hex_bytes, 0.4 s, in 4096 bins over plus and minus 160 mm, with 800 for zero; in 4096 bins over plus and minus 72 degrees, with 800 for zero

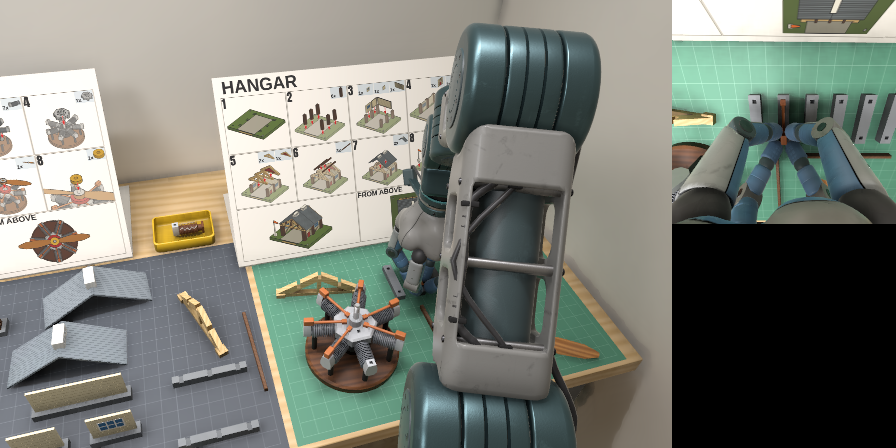R 168 662 586, 0 100 0, 88 0 -47, 13, tips 0 -16 158, 16 0 158, 0 16 158, -16 0 158. Base. Camera 688, 3 68 73, 100 -5 0

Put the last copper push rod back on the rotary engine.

800800800800800800FFF8008057F17EF8007E48007EF7E481E8007E4800800800
